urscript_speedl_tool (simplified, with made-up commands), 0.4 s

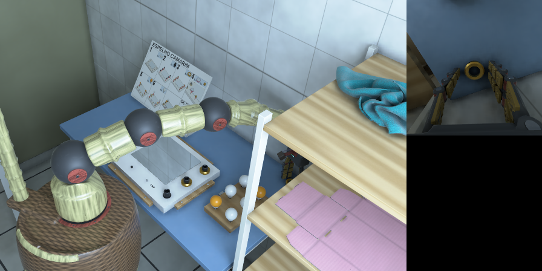R 423 1283 1202, 1 100 0, -40 0 91, 64. Base. Camera 1307, 3 66 75, 100 -5 0

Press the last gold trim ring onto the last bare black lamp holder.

speedl(in_tool([0.001, 0.000, 0.000, 0.00, 0.00, 0.00]), a=5)
rq_move(192)
set_base([0.000, 0.000, 0.000])
